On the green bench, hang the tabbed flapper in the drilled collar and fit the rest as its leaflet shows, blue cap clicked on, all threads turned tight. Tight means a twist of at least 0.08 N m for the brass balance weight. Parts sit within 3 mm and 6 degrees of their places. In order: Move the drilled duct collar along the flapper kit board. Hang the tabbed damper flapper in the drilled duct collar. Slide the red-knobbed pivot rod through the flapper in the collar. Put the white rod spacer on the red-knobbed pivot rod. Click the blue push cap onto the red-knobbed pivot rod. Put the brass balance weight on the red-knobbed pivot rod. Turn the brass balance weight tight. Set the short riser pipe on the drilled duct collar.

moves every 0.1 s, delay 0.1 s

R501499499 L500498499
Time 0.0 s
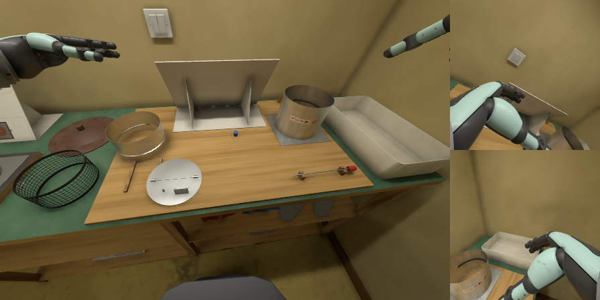C548 R569513309495574567600499509081t513490603i518589604m503590605e610497242 L449520327595515528530486406081t513510603i518411604m503411605e376565260 E496536

B502498494
B508492480
R502499500 L503499500 B515484463
B521477450
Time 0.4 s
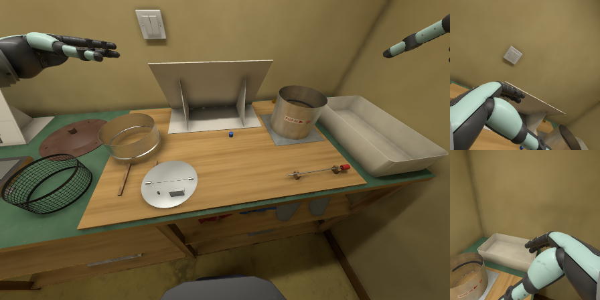C547 R569513310496574567600498509081t513490603i518589604m503590605e610497244 L449520327595515528530487406081t513510603i518411604m503411605e376565259 E496536

B524474442
B524474441
B521477447
B516483461
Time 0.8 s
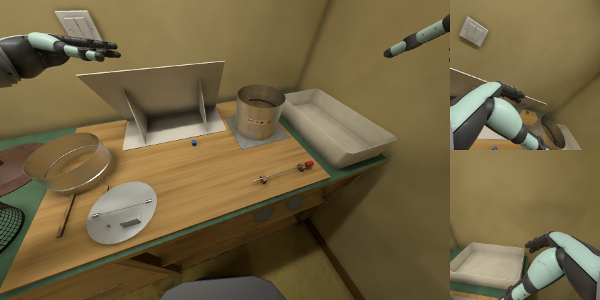C548 R569514309495574567600499509081t513490603i518589604m503590605e607496241 L449520327595516528530486406081t513510603i518411604m503411605e373565255 E496536

B509491479
hold
hold
R497498498
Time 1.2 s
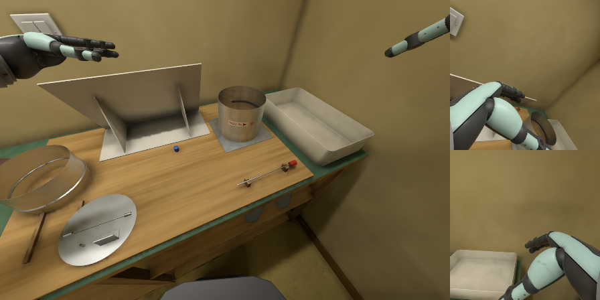C548 R569513309495574567600499509081t513490603i518589604m503590605e609496241 L449520326595516528530487406081t513510603i518411604m503411605e375565259 E496536

hold
hold
hold
hold
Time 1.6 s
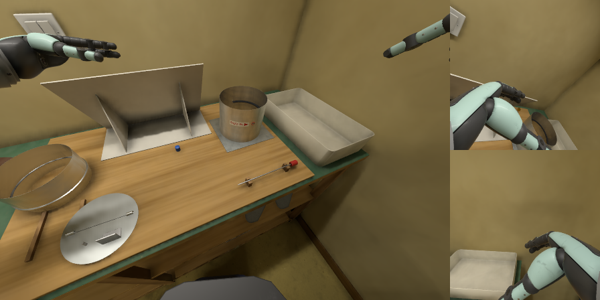C548 R569514309495574567600499509081t513490603i518589604m503590605e610496242 L449520327595515528530486406081t513510603i518411604m503411605e376565260 E496536

hold
hold
hold
Re498497497
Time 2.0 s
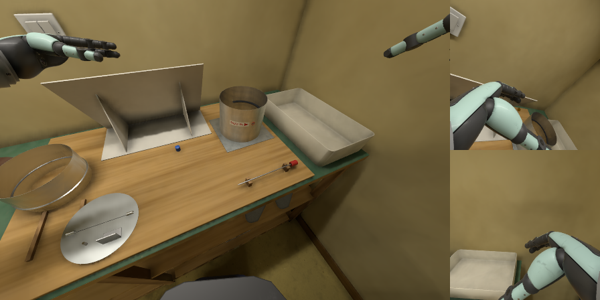C548 R569513309495574567600499509081t513490603i518589604m503590605e610497242 L449520327595515528530486406081t513510603i518411604m503411605e376565260 E496536

Re495493490
Re492489484
Re489488481
Rt500501500i500499500m500499500e488488480 Lt500499500i500501500m500501500
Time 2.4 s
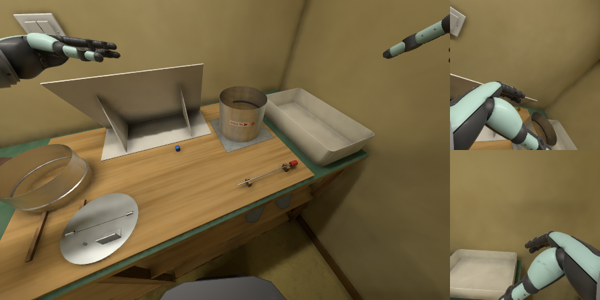C548 R569514309495574567600499509081t513490603i518589604m503590605e608494238 L449520327595515528530486406081t513510603i518411604m503411605e376565260 E496536

R504500500500499501500t500506501i500494501m500493500e496496486 L502500500501501502500t500494501i500506501m500507500
R508502502501496502500t500511501i500489501m500488500e509506496 L505501503502502505500t500489501i500511501m500512500
R516507505501492504500t500515501i500486501m500488500e526521503 L511504508503505510500t500485501i500514501m500512500
R523511509501489506500t500513500i500488500m500488500e538536508 L517508513505508515500t500487500i500512500m500512500
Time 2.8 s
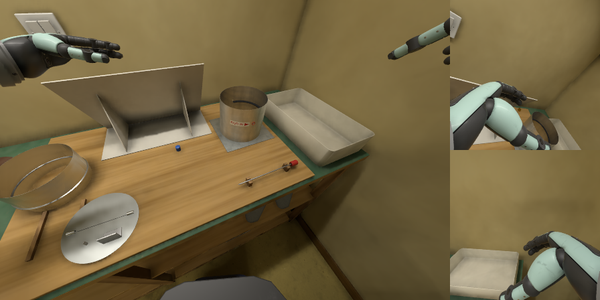C547 R572515311488573567599502515066t513500605i518578606m503579605e611496232 L451522329594522525527491404066t513500605i518422606m503421605e378565263 E496536

R526515514501486507500t500511500i500489500m500488500 L522511516507510520500t500489500i500511500m500512500
R524517517501485506500t500512500i500489500m500488500 L524513517508511523500t500488500i500511500m500512500
R518519520501486505500t500512500i500489500m500488500 L524514518509512524500t500488500i500511500m500512500
R512520523502487504500t500507499i500496499m500498499 L524514518509512524500t500493499i500504499m500502499
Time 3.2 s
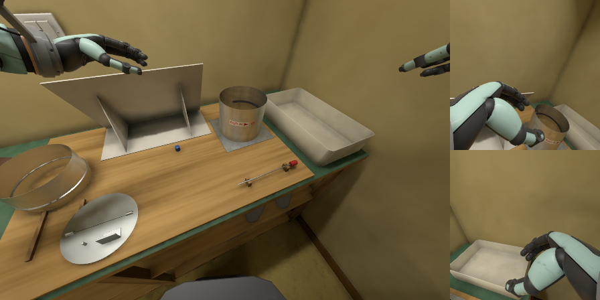C548 R580522317469571564593510534041t513512605i518566606m503567605e624512237 L459528335587546515513507401041t513488605i518434606m504434605e382563270 E496536

R506520525501487503500t500499500i500498500m500499500 L524514518509512523500t500501500i500502500m500501500e525495528
R502519527501488502500t500502500i500498500m500497500 L524515518509512523500t500498500i500502500m500503500e527495527
R498517526501491501500t501511498i500492499m500495499e500503504 L522513515508511521500t501489498i500508499m500505499e524494522
R495514522500494500500t500499500i500499500m500499500e497489501 L517511512507509518500t499500500i500501500m500501500
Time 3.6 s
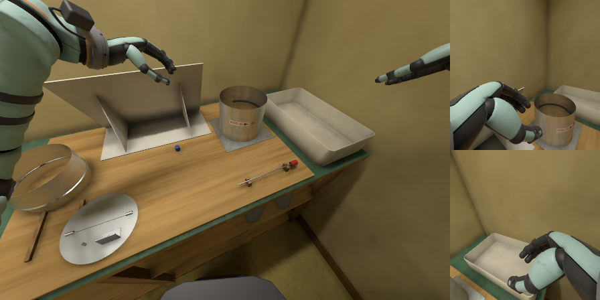C548 R582532330454568556584514552029t513519604i518560605m503561605e630528244 L471536344566575507486521403029t513481604i518440605m504439605e395558283 E496536

R494511519500495500500t500503500i500497500m500499500 L514510510506507515500t500497500i500503500m500501500
R492512522500495499500t499497501i500502501 L516510511506508516500t500503501i500498501
R486517531500494498500i500501500 L521514514507510520500i500499500
R480521539499494497500t500499500 L525517518509511523500t500501500
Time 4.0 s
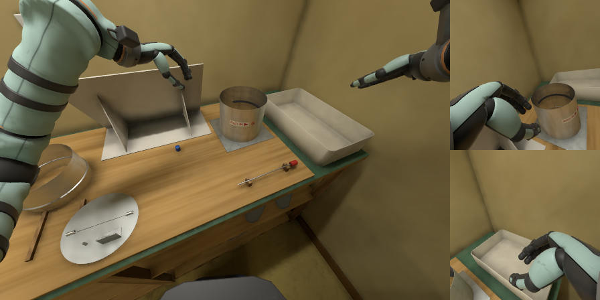C548 R579538340451570552580513558027t513520604i518559606m503560605e630531251 L477542349548587507470524408027t513480604i518441606m504440605e401556289 E496536

R475521542498495495500 L526518518509512523500
R471519542498496494500 L525518516509512523500
R467518542498497494500 L524518515509512524500
R465518542497499493500e464498544 L525518515510512524500
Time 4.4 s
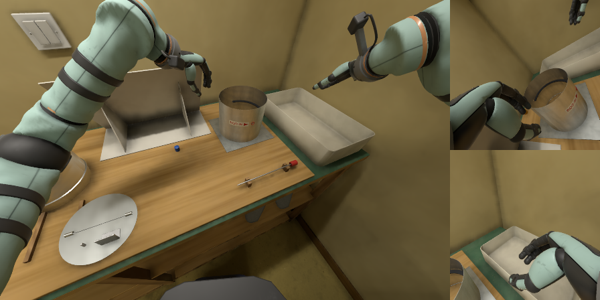C548 R567548358452575545576510564028t513519604i518560605m503560605e621541272 L487551357517598513446520419028t513481604i518440605m504440605e414553295 E496536

R464518543496500492500e460487540 L526519516510512523500
R463517543496500492500e454482538 L524519515509512523500
R462517543496501492500e448481535 L521518514508510521500
R463513542496502491500e440481532 L517513511507508516500
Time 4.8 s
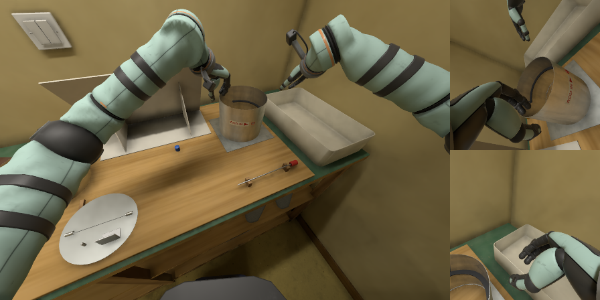C548 R551557378461584538576506565028t513519604i518560605m503560605e604537291 L497560365486596526427507433028t513481604i518440605m504440605e430550299 E496536

R465511538496503491500e434485528 L511508506505506511500
R470508531498503493500e439493521 L506504502503503506500
R480505520499502496500e455500513 L502501499502501502500
R490502510500502498500e472503507
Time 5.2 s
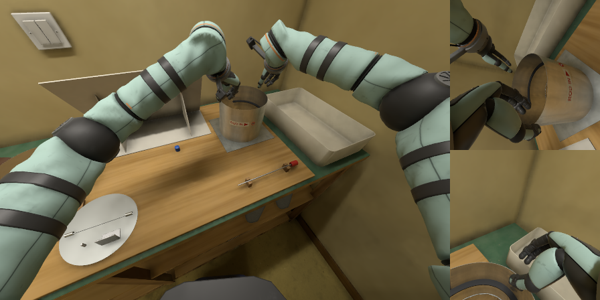C548 R538563393473590533578501563028t513519604i518560605m503560605e578530302 L502564368474591533421500438028t513481604i518440605m504440605e439549300 E496536

R497500503e486504504
hold
hold
R501498499500500500500 L499498499
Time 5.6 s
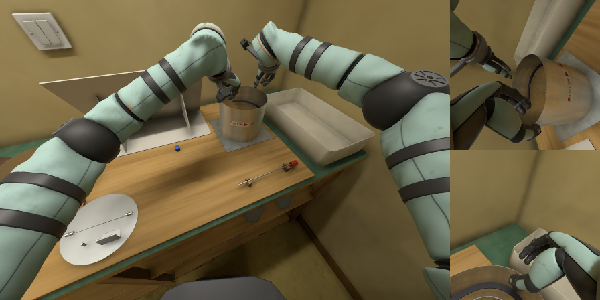C548 R536564395474591534579500561028t513519604i518560605m503560605e572530304 L502564368474591533421500438028t513481604i518440605m504440605e439549300 E496536

hold
hold
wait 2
R500498497 L500497498
R500497497
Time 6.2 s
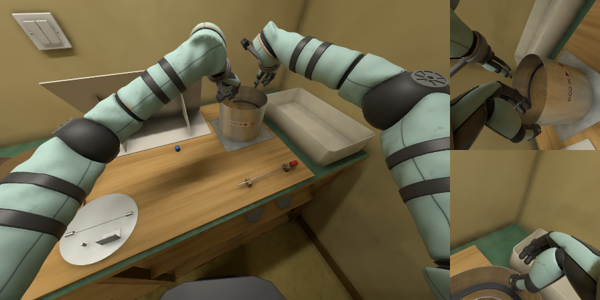C548 R536564395474591533579500562028t513519604i518560605m503560605e572530304 L502564368474591533421500438028t513481604i518440605m504440605e439549300 E496536

hold
L499498498
hold
hold
R500500498 L499500498
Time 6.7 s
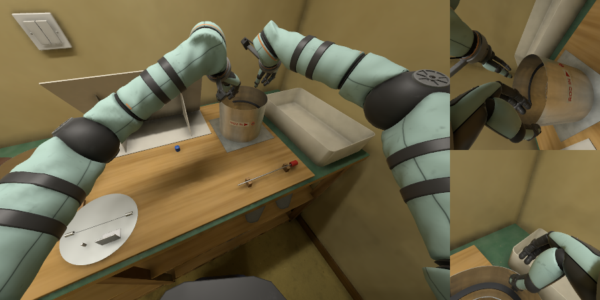C548 R536563395474591533579500562028t513519604i518560605m503560605e572530304 L502563368474591533421500438028t513481604i518440605m504440605e439549300 E496536

R500502498t500501500i500499500m500499500 L500502498t500499500i500501500m500501500
R500506499t500505500i500495500m500496500 L500506498t500495500i500505500m500504500
R500510499m500496500 L499510499m500504500
R500512499t500504500i500496500m500496500 L499513499i500504500m500504500
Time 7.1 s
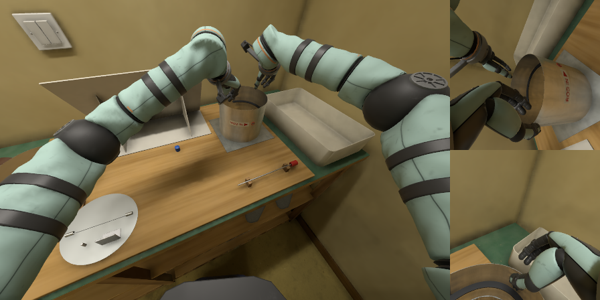C548 R536566395474591533579500562024t513521604i518557605m503558605e572531304 L502566368474591533421500438023t513478604i518443605m504442605e438550300 E496536

R500513499t500506499i500496499m500498500 L500514498500501500500t500494499i500504499m500502500
R500512498t500499500i500499500 L500513498t500501500i500501500
R500510498t500503500i500496500m500496500 L500510499t500497500i500504500m500504500
R500506498m500496500 L500505499m500504500
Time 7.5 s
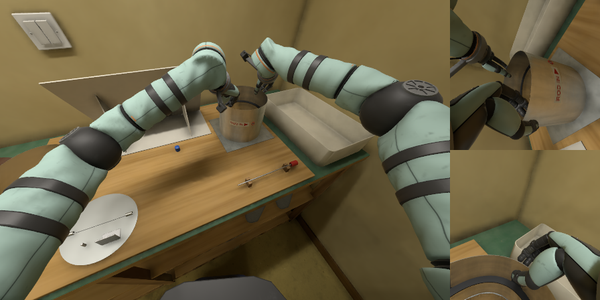C548 R537572395474591533579500561017t513525604i518554605m504555605e573534304 L502572368474591534421500439016t513475604i518447605m504445605e437554300 E496536

R500502498t500503500i500496500m500496500 L499502498t500497500i500504500m500504500
Rt500504500i500496500m500495500 L499500498t500496500i500505500m500505500
Ri500496500
Rt500503500i500495500m500495500 Lt500496500i500505500m500505500
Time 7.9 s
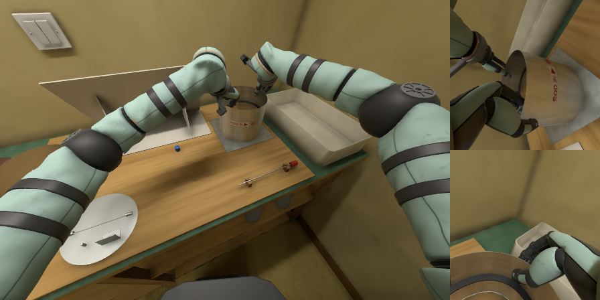C548 R537573395474591533579500562008t513528604i518549605m504550605e573535304 L502574368474591534421500439008t513471604i518452605m504451605e437555299 E496536

Rt500504500i500495500m500495500 Lt500496500i500505500m500505500
Ri500500499m500495500 Li500505500m500505500
Rt500504501i500501500m500501500 Lt499496500m500504500
Rt500504500m500501499 Lt501489496i499508496m500503498
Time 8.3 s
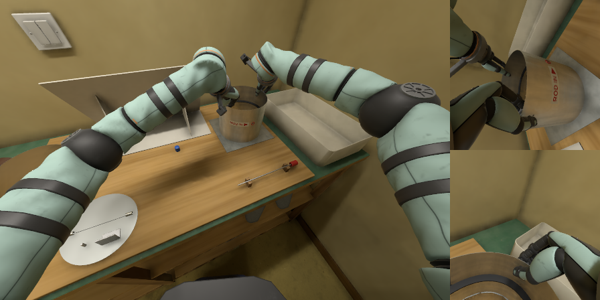C548 R537573395474591533579500562001t513533605i518547605m503546606e573535304 L502574368474591534421500439000t513468605i518456606m504456606e437555299 E496536

Rt500505500i500499500m500499499 Lt503475487i498517491m500507495
Rt501516493i499489495m500492497 Lt506464476i497525484m501512492
Rt504528483i498479489m501486494 Lt506464476i498525484
Rt506535475i498475485m501483491 Li497526484m502513493
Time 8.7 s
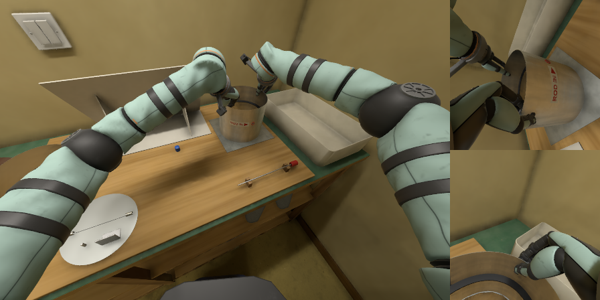C548 R537573395474591533579500562000t513536604i518546605m503546605e574535304 L502574368474591534421500439000t513465604i518457605m503457604e437555299 E496536

R499498498
hold
Ri498476486
hold
R499497497 L499497498
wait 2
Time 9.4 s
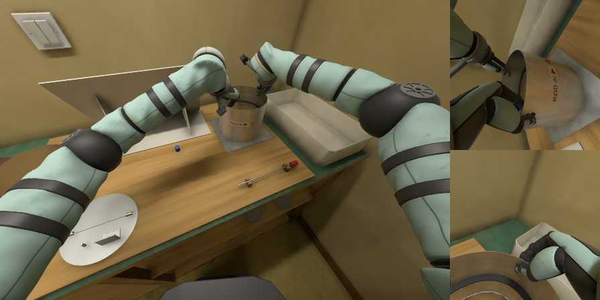C548 R536574395474591533579500562000t513537603i518545605m504545605e573535304 L502574367474591534421500439000t513466604i518458605m502457605e437555299 E496536

R499495497 L500495498
R499492497 L500492498
R499487498 L499488498
R499483497 L499485498
R499481497 L500482496
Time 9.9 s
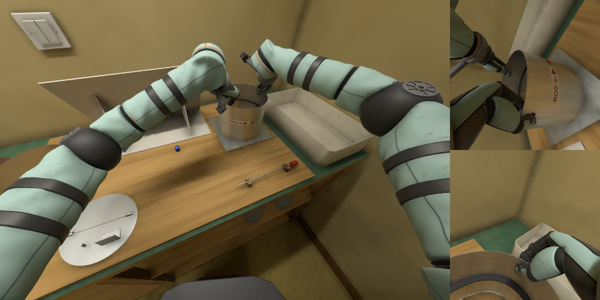C548 R536572395474591533579500562000t513537603i518545605m504545605e573534304 L502571367474591534421500439000t513466604i518458605m502457605e437554299 E496536

R498480495500499500500m500483490 L500480494500498500500
R494482491500496500500 L498483487500495500500
R489487487500492500500 L497488478500492500500
R483492482500488501500 L497492469500488500500
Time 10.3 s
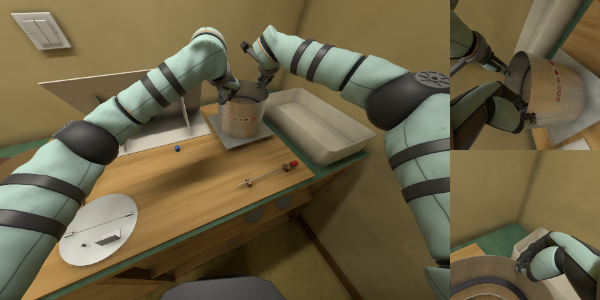C548 R535565394473591533577500564000t513537603i518545605m504545606e574530303 L501565365473591533423500436000t514466604i518458605m502457605e437550299 E496536

R478495478500484501500 L496495462500484500500
R476496476499483500500 L496497459499483500500
R475497475499483500500 L496498460499482500500
R473497475500483501500 L496497461499482500500
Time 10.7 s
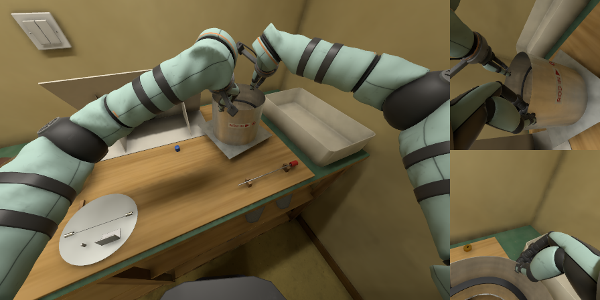C548 R526563386467591526562500579000t513537603i518545605m504545606e579529302 L500563350467591527438500422000t514466604i518458605m502458605e433548299 E496536

R472497475500482501500e504508501 L496497461499482500500
R471497474500482500500 L496497462499482501500t504464476
R470497473499483500500 L495497464499482501500
R469496472499483501500 L495497465499482501500
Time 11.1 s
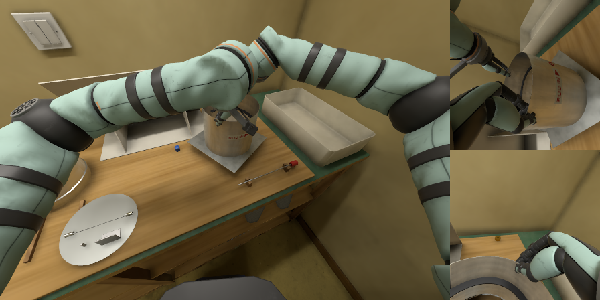C548 R514563375461591517539500592000t513537603i518545605m504545606e582530301 L498563334462591517460500408000t514466604i518458605m502458605e432538299 E496536

R469497472500483501500t506533477m500482489 L494497466499482500500
R468497472500483501500 L494497467499482500500
R467497471500483500500 L493497468499482500500e512465488
R467497471500483500500 L492497470500482501500
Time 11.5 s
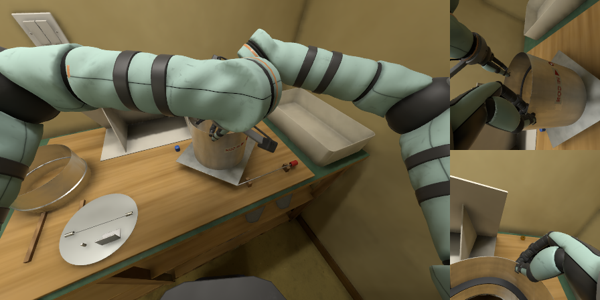C548 R498563362458591505510500599000t513537603i518545605m504545606e580531302 L495563318458591505489500401000t513466604i518458605m502458605e436515293 E496536

R466497471499483501500 L492497471500482501500
R466497470499483501500 L492497472499483500500
R466497469500483500500 L491497472499483500500e512469481
R466497470500483500500i498478487 L490497474499482500500e514469478
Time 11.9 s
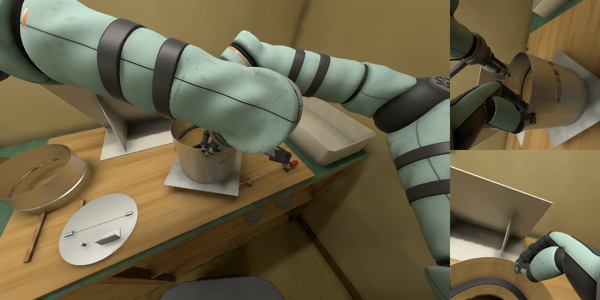C548 R485563351458590495488500599000t513536603i517544605m504545605e576532303 L492563307458591495511500401000t513466604i518458605m502458605e440504288 E496536

R467497470500484500500 L490498476500483500500e512472478
R472501474500487501500 L491501480499486500500e511479481
R478503481500490501500 L493502485499489500500e509485486
R487506488500494500500 L496506491500493500500e507495495
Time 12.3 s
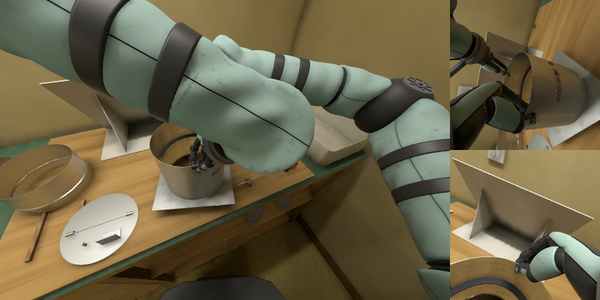C548 R471563338460591485465500594000t513536604i518544604m504544605e569533305 L488564297461591485534500406000t513466604i518458605m502457605e445492278 E496536

R495508495500497500500 L499508495500497500500
R499511498 L500510497
R500511499 L500511498
R501510500 L500511498
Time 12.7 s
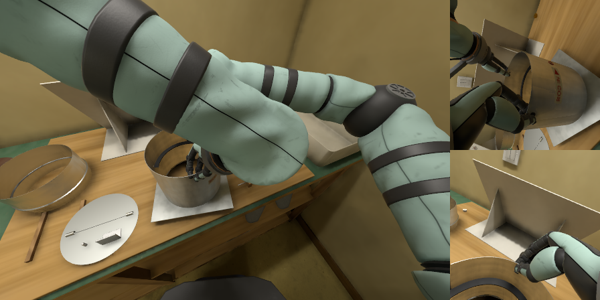C548 R467569335461590483459500591000t513536604i518544604m504544605e567537306 L486569295461591483540500409000t513466604i518458605m502457605e448492278 E496536

R501508499 L500509497e505506504
R500506499 L501506498e505501500
R500506500 L500504498t504465477m502513492e504500499
R500506500 L500504498
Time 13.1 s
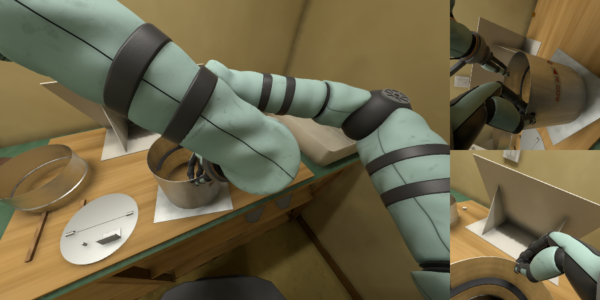C548 R467571335461590483459499591000t514536603i518544604m504544605e567538307 L486572295461591483540500408000t513465603i518458605m502457605e450492278 E496536

L500504499
R500506500
hold
R500507500t503527485i498484492m500487492 Lt503473485i498521488m501510494
Rt501510497i499494498m500495498 Lt501490496i499507497m500504498
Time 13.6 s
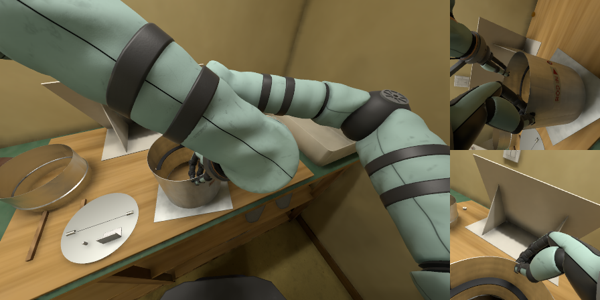C547 R467571336460590483459499591000t514536603i518544604m504544605e567539307 L486572296461591483540500409000t512465603i518457605m503457605e450492279 E496536

Rt500499500i500501500m500501500 Lt500501500i500499500m500499500
Rt500499500i500501500m500501500 Li500499500
Rt500499499i500502500m500502500 Lt501502500i500499500m500499500
Rt500499499i500503500m500503500 Lt501501500i500498500m500498500
